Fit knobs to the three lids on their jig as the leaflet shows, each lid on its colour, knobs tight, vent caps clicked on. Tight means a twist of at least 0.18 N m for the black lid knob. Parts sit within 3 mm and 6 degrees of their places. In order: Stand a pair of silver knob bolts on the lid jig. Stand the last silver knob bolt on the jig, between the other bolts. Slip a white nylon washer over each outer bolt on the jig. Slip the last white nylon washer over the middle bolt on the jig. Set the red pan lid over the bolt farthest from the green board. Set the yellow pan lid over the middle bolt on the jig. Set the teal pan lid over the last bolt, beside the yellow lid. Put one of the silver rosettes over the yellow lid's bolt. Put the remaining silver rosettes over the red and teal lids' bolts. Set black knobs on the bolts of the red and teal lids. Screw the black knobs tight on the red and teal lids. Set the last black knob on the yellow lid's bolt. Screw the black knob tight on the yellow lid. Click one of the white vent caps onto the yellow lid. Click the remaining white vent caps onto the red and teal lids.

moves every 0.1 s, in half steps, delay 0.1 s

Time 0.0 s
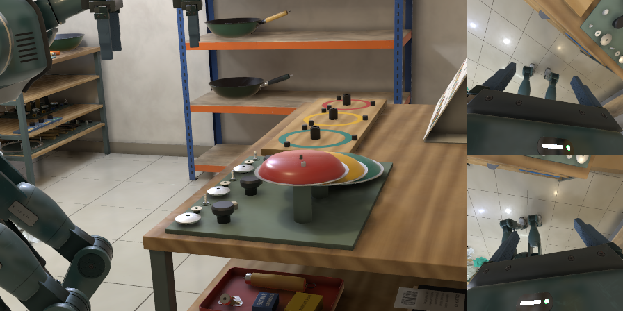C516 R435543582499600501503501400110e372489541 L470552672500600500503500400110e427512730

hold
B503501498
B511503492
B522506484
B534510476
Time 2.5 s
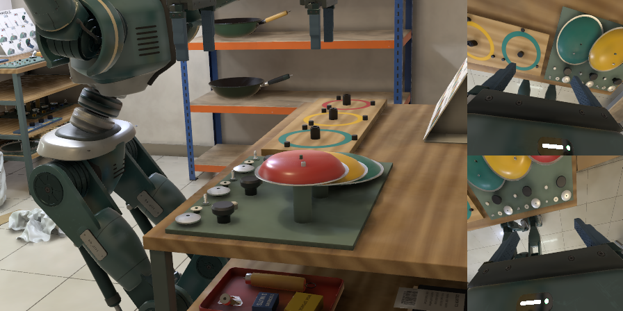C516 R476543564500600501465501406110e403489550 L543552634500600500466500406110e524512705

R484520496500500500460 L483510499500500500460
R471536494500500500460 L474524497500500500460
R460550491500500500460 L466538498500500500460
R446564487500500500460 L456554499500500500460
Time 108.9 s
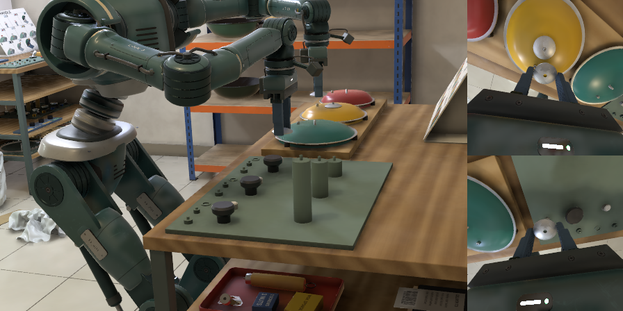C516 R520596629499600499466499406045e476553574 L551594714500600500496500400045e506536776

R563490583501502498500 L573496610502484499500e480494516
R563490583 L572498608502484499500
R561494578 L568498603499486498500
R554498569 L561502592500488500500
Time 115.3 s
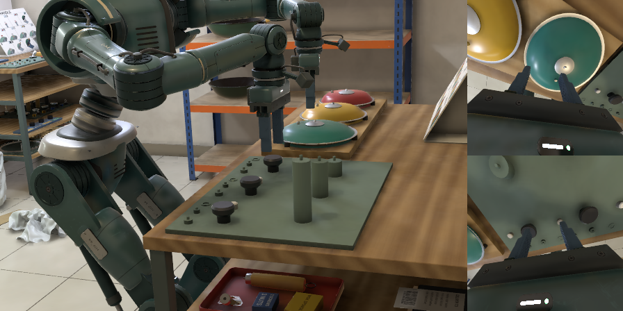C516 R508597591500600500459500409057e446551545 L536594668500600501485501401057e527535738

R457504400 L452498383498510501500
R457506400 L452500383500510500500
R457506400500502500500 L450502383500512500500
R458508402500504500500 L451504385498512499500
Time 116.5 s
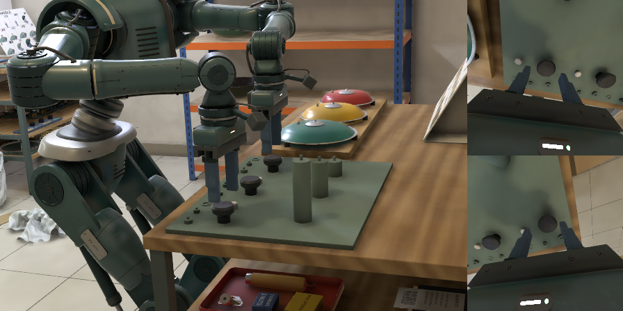C516 R486603539500600500454500411057e410546536 L511603609500600500466500406057e520541683

hold
hold
hold
hold
hold
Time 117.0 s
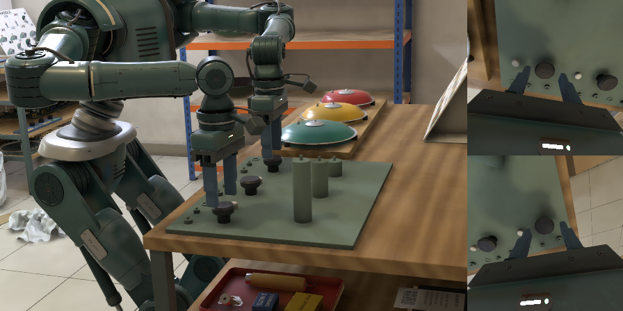C516 R485603538500600500454500411057e410546536 L511605609500600500466500406057e520542683

hold
R502506499 L500506500
R502512499 L500512500
R501520502 L500520500
R501526502 L500524500
R500526500 L500524500
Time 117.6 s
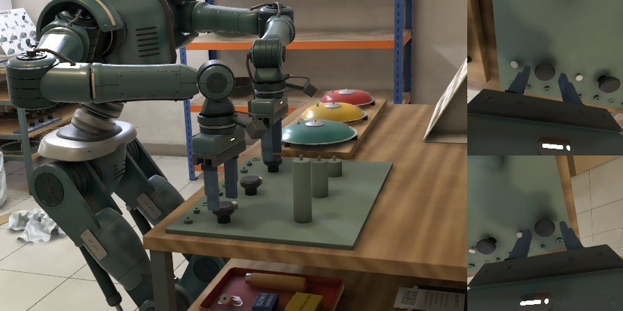C516 R486606539500600500454500411057e411547536 L511608609500600500466500406057e519544683

R500520500 L500520500
R500512500 L500512500
hold
R500502500 L500502500
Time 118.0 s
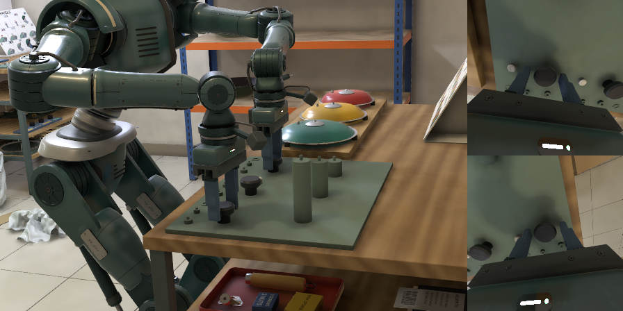C516 R486610538500600500454500411057e411548536 L512611609500600500466500406057e519545682

R500500500500500500460 L500500500500500500460
R500500500500500500460 L500500500500500500460
R500500500500500500460 L500500500500500500460
R500500500500500500460 L500500500500500500460
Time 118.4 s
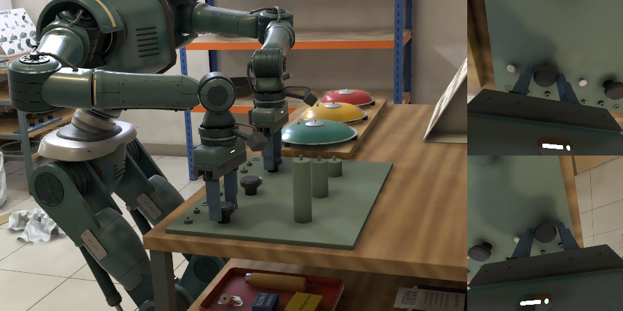C516 R486610538500600500454500411041e411548536 L512611609500600500466500406042e519545682

R500500500500500500490 L500500500500500500490
R500500500500500500490 L500500500500500500490
R500500500500500500490 L500500500500500500490
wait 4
R501490502 L501486502
R502478506 L501470504500496500500
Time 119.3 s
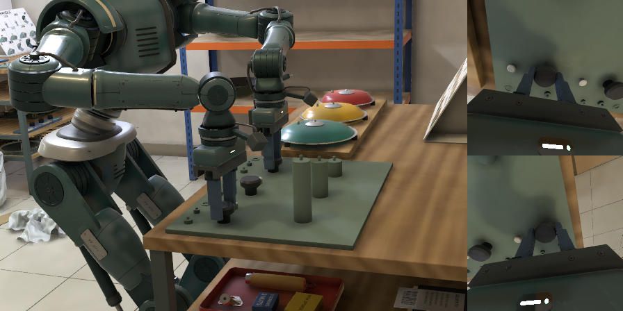C516 R486610539500600500454500411040e411547536 L512610609500600500466500406041e519545683

R508464519 L506452513500488500500
R514456533 L511438528501476502500
R527454555500498500500 L523432556501452502500
R535458575 L534436584500428500500
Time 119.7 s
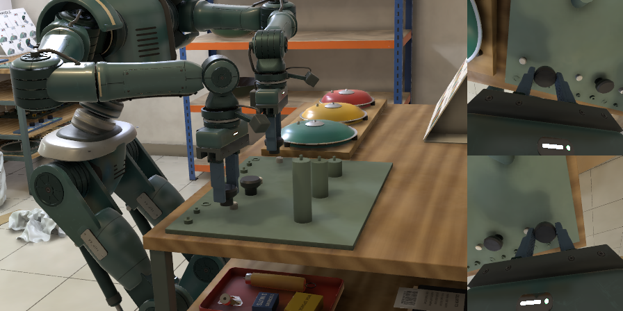C516 R489601546500600500455500411040e414547536 L514598615500600500486500401041e523538690

R541468588500498500500 L543454602500414500500
R543476594500496500500 L546470611501404502500
R544484597e571506514 L548484617502400501500
R545488599500498500500e577502519 L548492617502398501500
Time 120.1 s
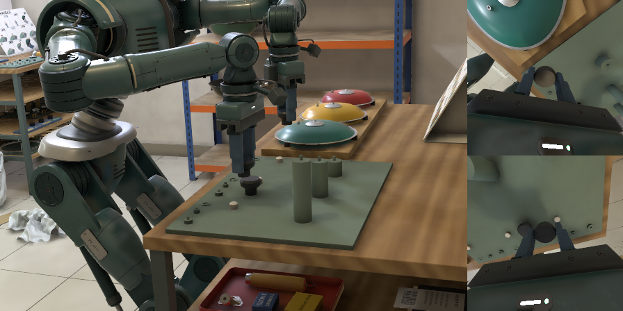C516 R498595565500600500457500410040e428548538 L524591638500600499551499414041e529534713

R545492599500498500500 L548498617501398502500
R544492597502496499500 L548500617500398500500
R544492597 L548500617500398500500
R544492597499498498500 L547500615502398501500
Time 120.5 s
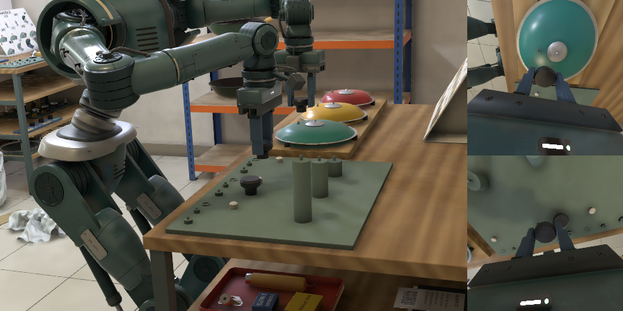C516 R507593586499600500459500409040e446550545 L534590663500600499596499473041e527534738

R546494597499496498500 L547500615501400502500e465496600
R545494599 L547498615500400500500e460496596
R544492597500498500500 L547498615500400500500e456496584
R544492597500498500500 L547498615502400499500
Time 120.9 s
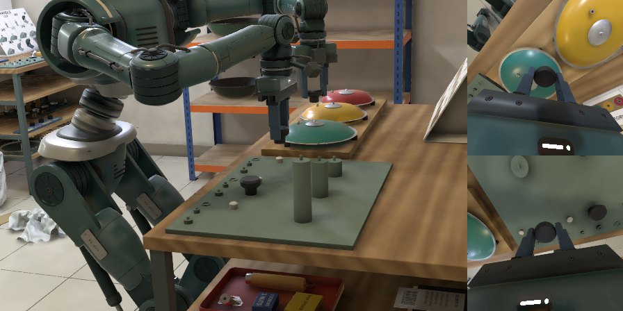C516 R517592607500600499460499408040e463550557 L544590688500600499589500546041e519533759

R544494597502496499500 L549498615500398500500
R545490599 L549496615500398500500
R544492597499498498500 L547500615501400502500
R544494597499496498500 L549500615501400502500
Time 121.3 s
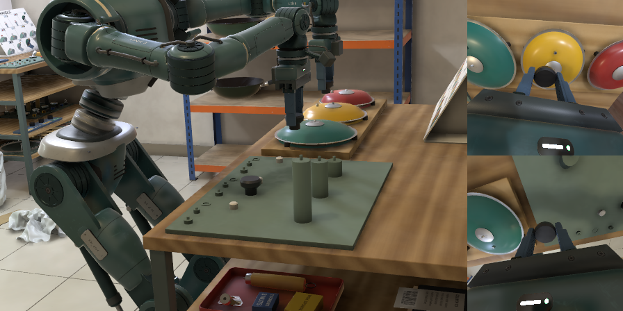C516 R526590629499600500462499407040e477549574 L555590713500600499532501595041e509535773

R544494597 L547500613500400500500
R543494596 L547500613502400499500
R540498592500498500500 L545502610502406499500e477496520
R537500583499496498500 L541504596500416500500
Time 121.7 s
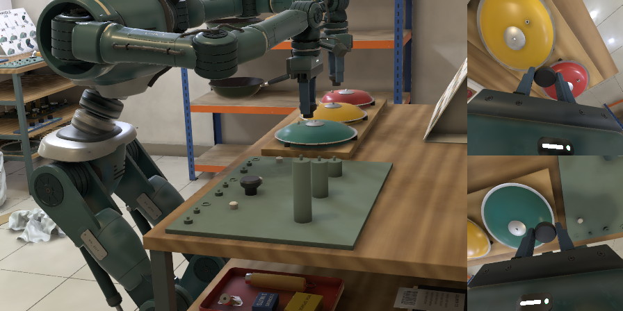C516 R536589649499600499464499407040e486545594 L565590738500600500461500592041e502535779

R531502568 L534506579500430500500
R524506551 L525510563502444499500
R516510531502498499500 L516510539502464499500
R509510516 L508510520500480500500
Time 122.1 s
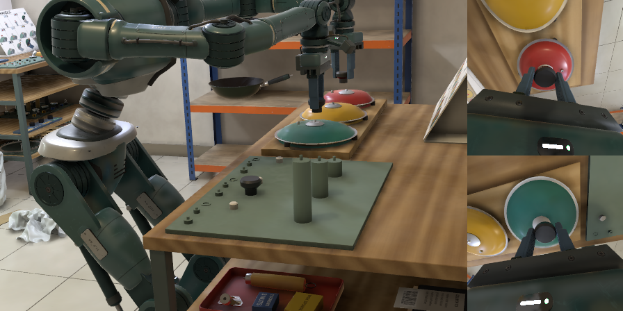C516 R541591661500600500466500406040e488544607 L570592752500600500426500568041e501536780

R504506505 L504506507
hold
R500500500 L500500500
hold
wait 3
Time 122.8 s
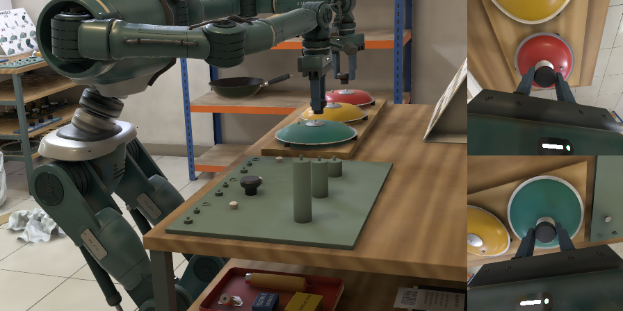C516 R541592662500600500466500406040e489544608 L571593753500600500424500565041e501536780

R496502501 L503502503
R492506502 L506506507
R490510503 L507512508
R490512503 L507514508
R493512504 L506512505
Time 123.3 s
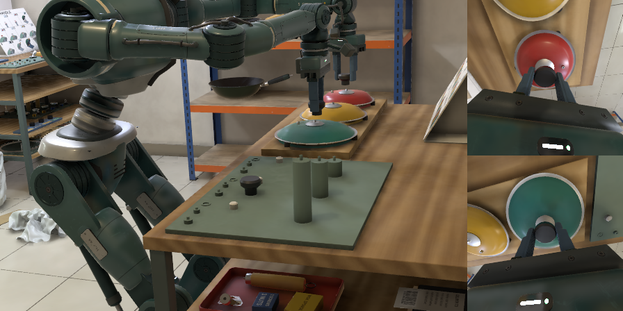C516 R540593662500600500466500406040e488545607 L572594754500600500424500565041e502536779

R497510503 L504510501
R498510501 L502510501
R500510500 L500510500
R500508500 L498508501
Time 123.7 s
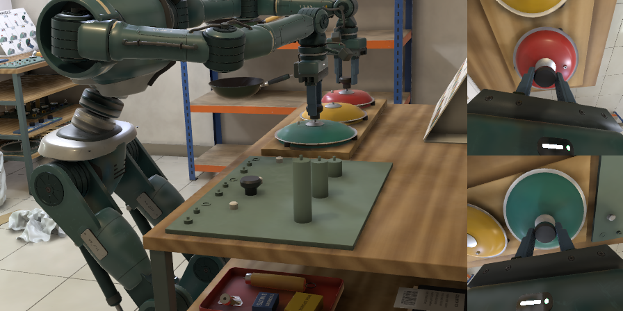C516 R539595662500600500466500406040e488547607 L573597755500600500424500565041e502537779

R500506500 L500506500
hold
hold
R500502500500514500500 L500502500500514500500
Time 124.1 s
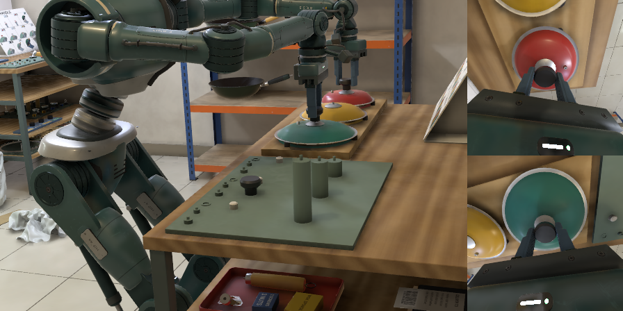C516 R539596662500600500466500406040e488547607 L573597755500600500424500565041e502537779

R500502500500534500500 L500502500500532500500
R500502500500566500500e499512504 L500502500500564500500
R500502500500598500500 L500502500499594498500
R500502500502614499500 L500502500499608498500
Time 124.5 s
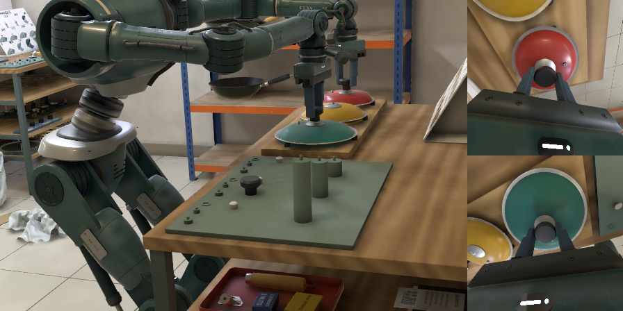C516 R539596662500600500435500424040e488548608 L573597755500600500451500587041e502537779

R500502500501616498500 L500502500501610498500
R500502500501618498500 L500502500502610499500e502496499
R500502500500618500500e498514507 L500504500500612500500
R502502499500616500500 L500504500500610500500
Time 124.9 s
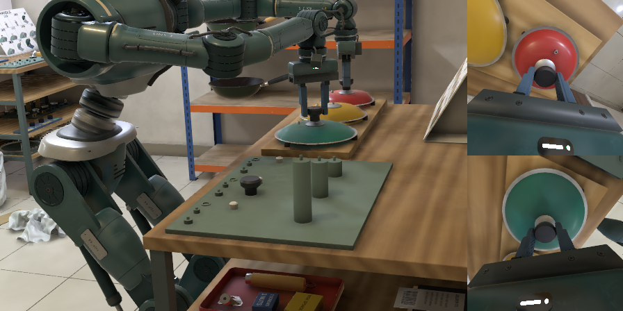C516 R539596662500600500400500500040e488550608 L573597755500600500530500595041e502537779

R502502499500616500500 L500502500500610500500
R502504499501618498500e502500499 L500504500500612500500e502494499
R502504499501616498500 L500504500500610500500
R502504499499616498500 L500504500500610500500
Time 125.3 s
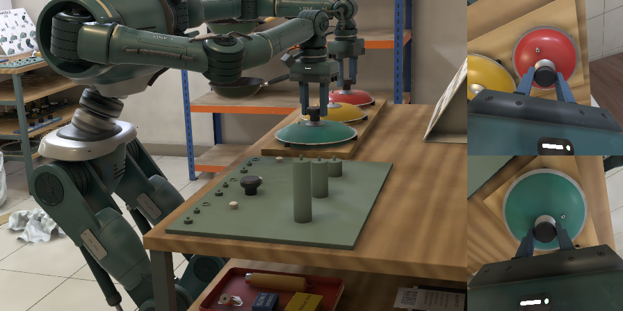C516 R539596662500600500435500576040e487551609 L573597755500600500590500543041e502537779

R502502499499618498500e500500500 L500504500500612500500
R502502499499616498500 L500504500500610500500
R502504499501618498500 L500504500500612500500
R502504499502618499500 L500504500500612500500
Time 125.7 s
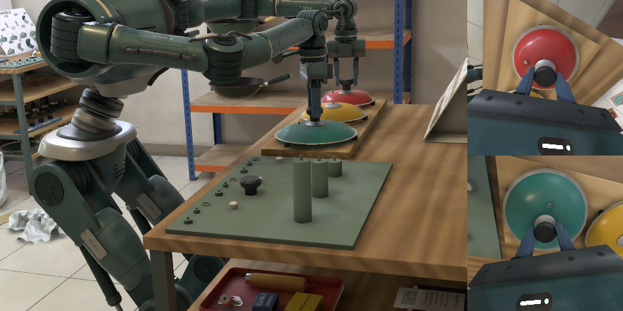C516 R539596663500600500515500599040e487552609 L573597755500600500593500463041e502537779

R501504498500616500500e501492498 L500504500502610499500
R501504498500616500500 L500504500502610499500
R501504498500618500500 L500504500500612500500
R499504498500618500500 L500504500500612500500
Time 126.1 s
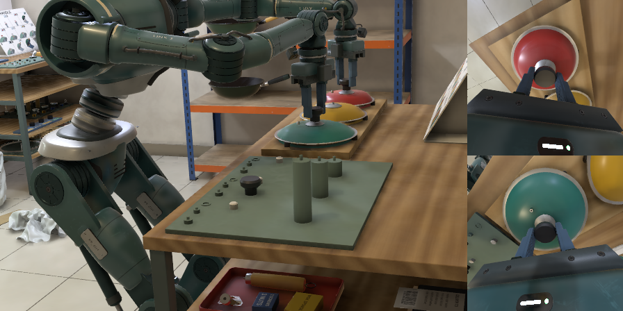C516 R539596663500600501585500553040e487552609 L573598755500600500537500407041e502537779

R499504498500618500500 L500504500500604500500
R500504500500616500500e499506502 L500504500500564500500e502494499
R500504500500608500500 L500504500500524500500
R500504500500568500500
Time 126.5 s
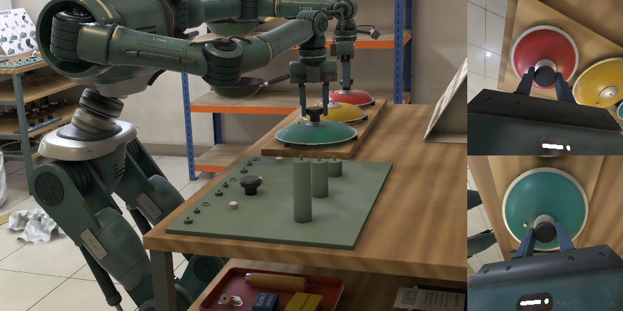C516 R539596663500600500595500470040e487554609 L573598755500600500478500402041e502537779

hold
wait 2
R500500500500500500500 L500500500500500500500
hold
hold
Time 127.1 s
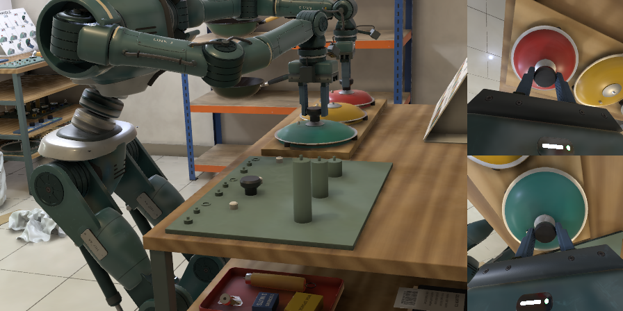C516 R539596662501600500587500451040e487554609 L573598755500600500477500403041e502537779

hold
R500502500499486502510 L500502500500486500510
R500504500499466502500 L500504500500466500500
R500502500500430500500 L502502499498434501500
R500500500500400500500 L502500499499406502500
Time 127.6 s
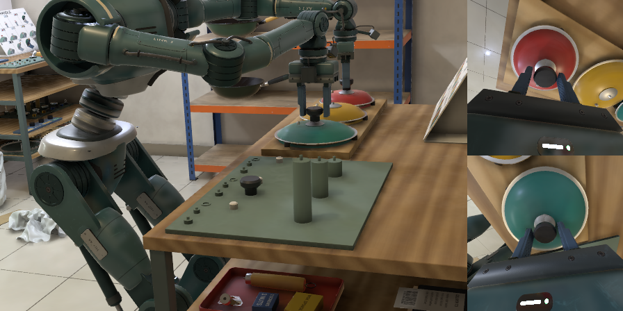C516 R539597663500600500594500467050e487553609 L572598755500600500495500400051e502537779

R500498500500384500500 L500498500501390502500
R500500500498380501500 L500500500500388500500
R499498498498380501500 L500498500500388500500
R500498500499380502500 L500498500498388501500
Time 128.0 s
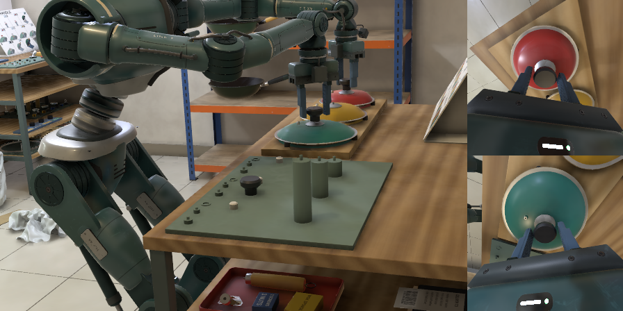C516 R539597662500600500587500550050e488550608 L573598755500600500568500427051e502537779

R502498499501380502500 L500500500498388501500e501494502
R500500500501380502500e502494499 L498502501501388502500
R500500500500380500500 L500500500501390502500
R500502500500380500500 L500500500500388500500
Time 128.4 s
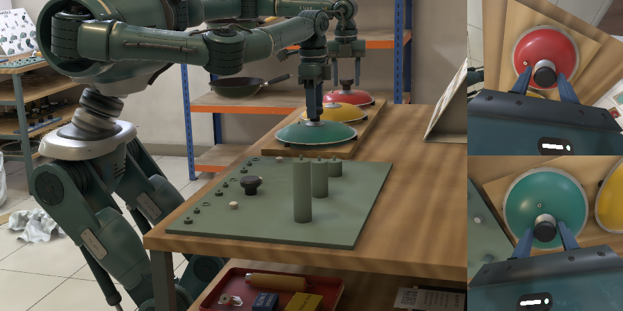C516 R539596662499600500517500599050e488548608 L572598754500600500600500500051e502537779

R500500500498380501500 L500500500500386500500
R500500500498380501500 L500500500500388500500
R501500502501380502500e499494498 L500500500500390500500e500494500
R500500500501380502500 L500500500498388501500
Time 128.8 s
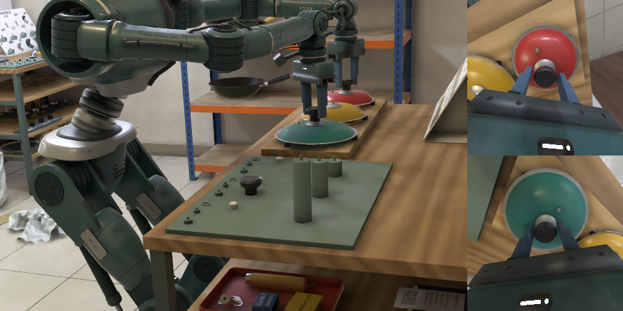C516 R539596662500600500434500575050e488546607 L573598755500600500567500574051e502537779

R500500500500380500500 L500500500498388501500
R500500500498378501500 L500500500501386502500
R500500500498380501500 L500500500501388502500
R500500500501380502500 L500500500500388500500
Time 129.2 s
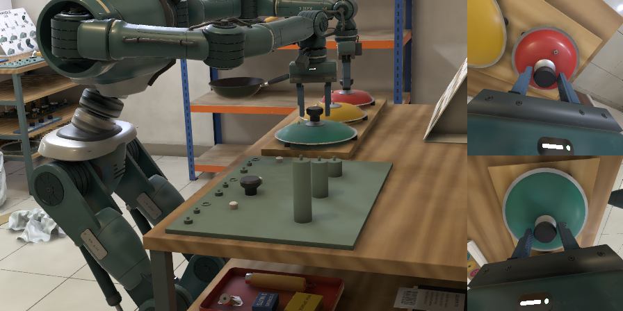C516 R539596662500600500400500496050e488544607 L573598754500600500491500600051e502537779

R500500500501380502500 L501500502500388500500
R500498500498380501500e500498500 L500500500500388500500e500494500
R500500500498380501500 L500500500500388500500
R500500500499380502500 L500500500498388501500
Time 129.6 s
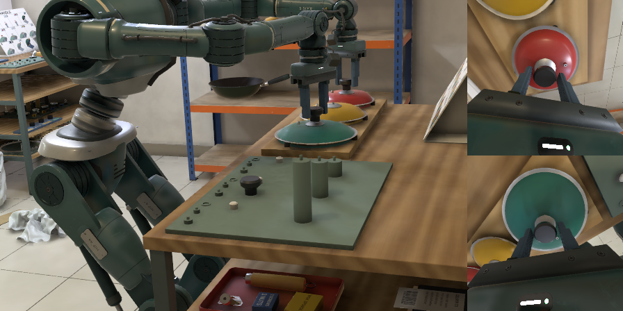C516 R539596662500600500440500420050e488543607 L573598755500600500420500561051e502536779

R502500499501380502500 L500500500499388502500
R500500500500380500500 L500500500501388502500
R499500498498380501500 L499500498500388500500
R500500500498388501500 L500500500500388500500
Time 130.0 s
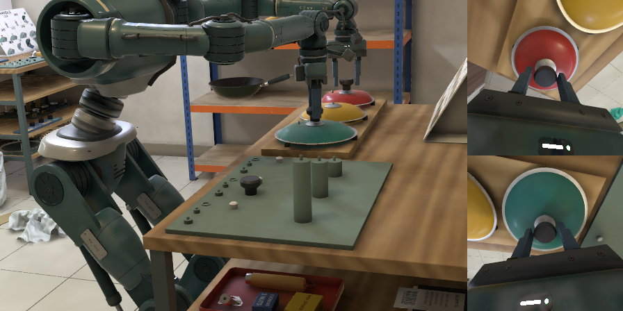C516 R539596662500600500525500403050e489542607 L573598754500600500402500482051e502537779

R501500502500430500500 L501500502498388501500
R500500500500474500500e499502498 L500500500498396501500e502494499
L500500500501434502500
L502500499500476500500
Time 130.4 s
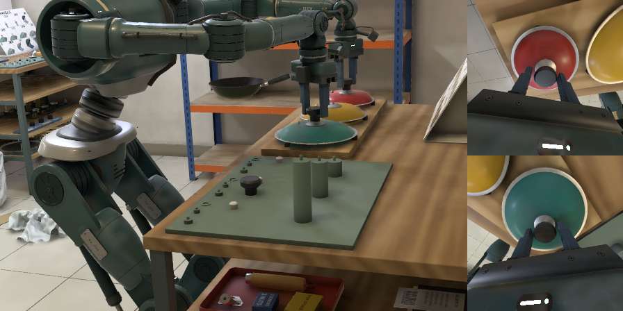C516 R539596662500600500563500422050e489542607 L573598755500600500442500419051e502536779

R500500500500500500500
L498500501500500500500
hold
R500500500500502500483 L500500500500502500483
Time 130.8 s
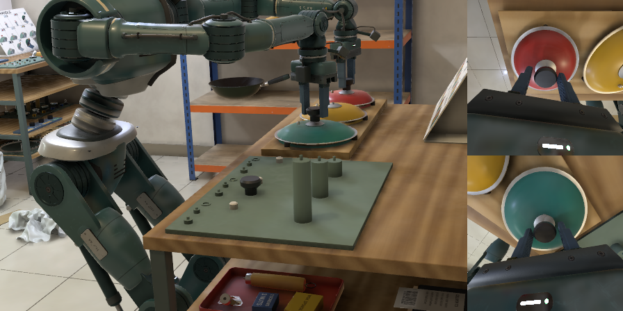C516 R539596662500600500563500422050e489542606 L573598755500600500446500416051e502536779

R500502500500514500500 L502500499500514500500
R500502500500532500500 L500502500500532500500
R500502500500568500500 L500502500500564500500
R500502500502600499500 L500502500500594500500
